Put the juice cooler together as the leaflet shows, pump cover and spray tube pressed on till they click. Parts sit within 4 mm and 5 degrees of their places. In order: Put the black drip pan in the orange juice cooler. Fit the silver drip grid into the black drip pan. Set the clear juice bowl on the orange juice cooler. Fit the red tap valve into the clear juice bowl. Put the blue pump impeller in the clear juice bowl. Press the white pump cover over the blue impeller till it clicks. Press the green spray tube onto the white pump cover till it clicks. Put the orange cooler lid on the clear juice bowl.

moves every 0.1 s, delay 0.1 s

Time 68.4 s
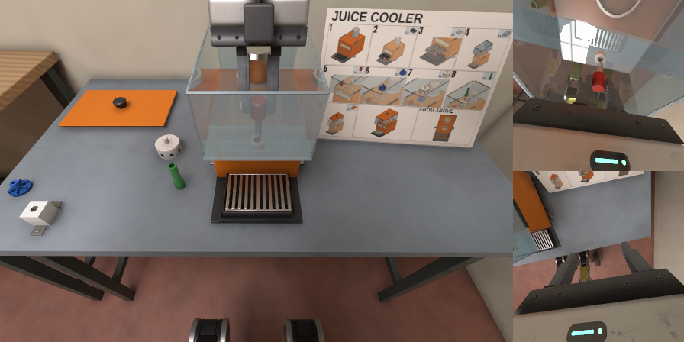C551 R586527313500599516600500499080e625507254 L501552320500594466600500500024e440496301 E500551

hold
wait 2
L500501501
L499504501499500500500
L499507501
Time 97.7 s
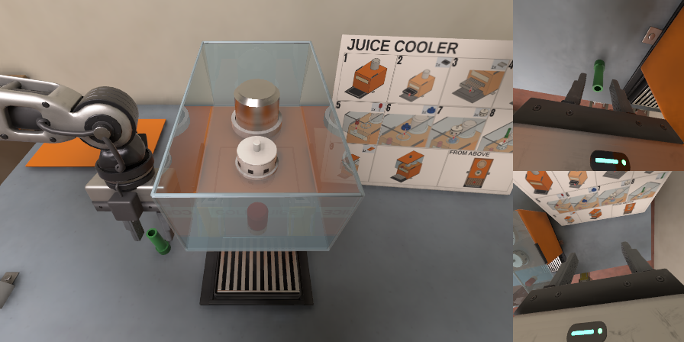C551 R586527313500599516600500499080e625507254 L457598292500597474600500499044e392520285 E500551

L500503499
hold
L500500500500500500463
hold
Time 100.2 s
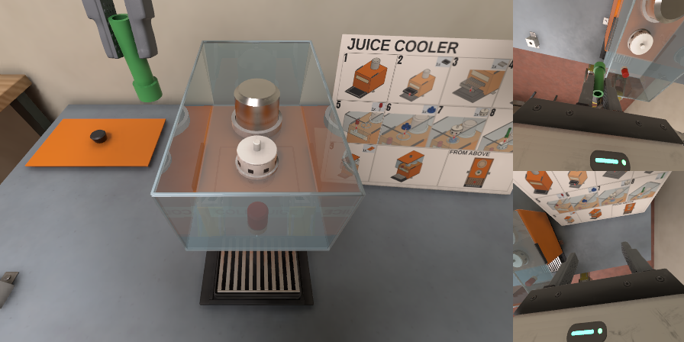C551 R586527313500599516600500499080e625507254 L476523304500597474600500499017e411486285 E500551

L551510513
L548521512500500500500
L542529511
L527537507
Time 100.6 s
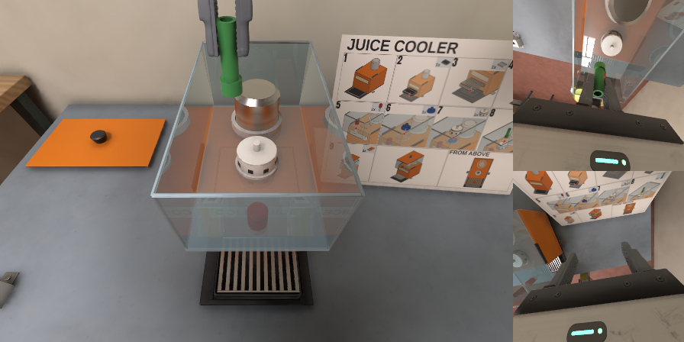C551 R586527313500599516600500499080e625507254 L496528309499596474600500500017e430485293 E500551

L510541503
L501536501
L499527500
L499515500
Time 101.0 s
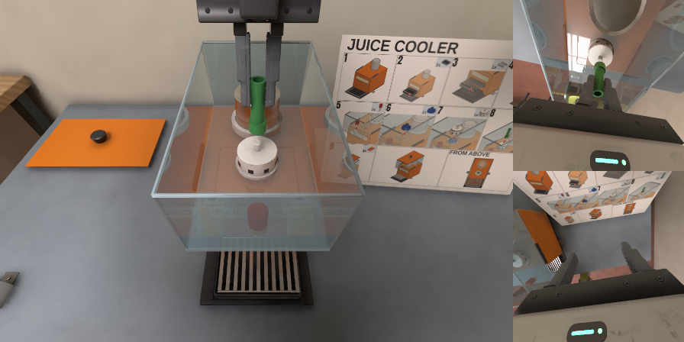C551 R586527313500599516600500499080e625507254 L501543310500596474600500500017e435491297 E500551

L500505500
hold
hold
L500501499
L500502499
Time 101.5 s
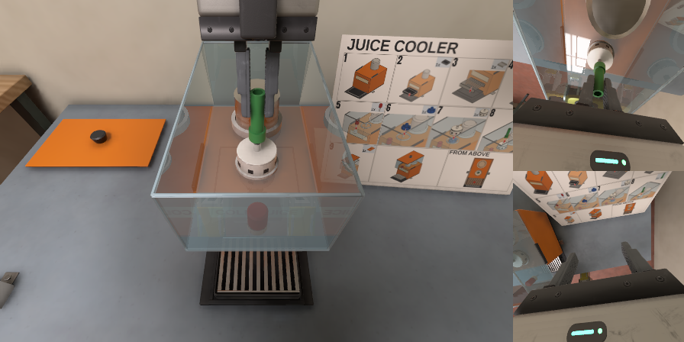C551 R586527313500599516600500499080e625507254 L501546310500597474600500500017e434493298 E500551

L500505500
L500507500
L500508500
L499508500
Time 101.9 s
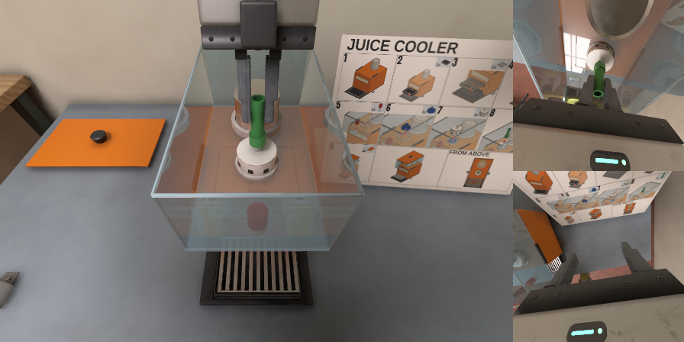C551 R586527313500599516600500499080e625507254 L501548310500597474600500500017e434494299 E500551

L500510500
L500508500
hold
L500502500
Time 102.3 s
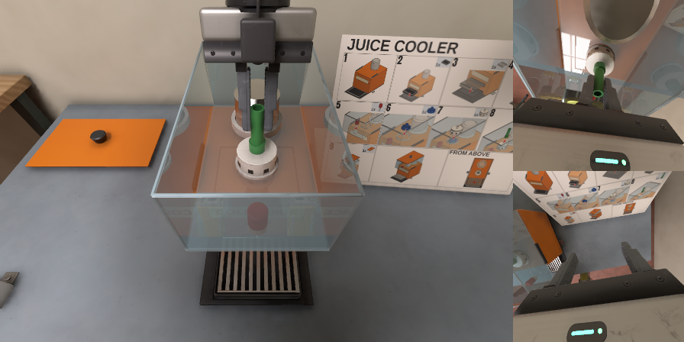C551 R586527313500599516600500499080e625507254 L501551310500597474600500500017e434495299 E500551

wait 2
L500505499
L500509499e499500499
L500512498500500500500
L500515498
L500515498
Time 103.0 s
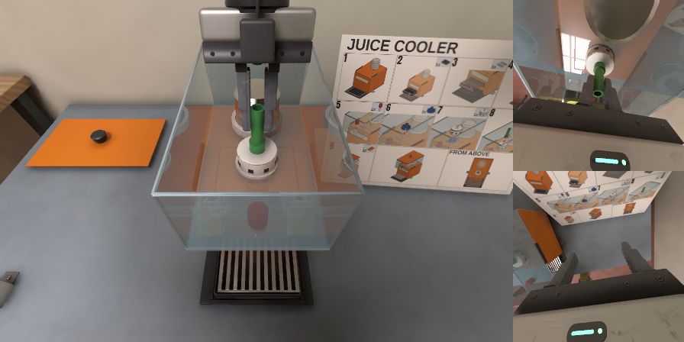C551 R586527313500599516600500499080e625507255 L501551310500597475600500500017e434494299 E500551

hold
L500511498
L500506499
L500502500
L500498500
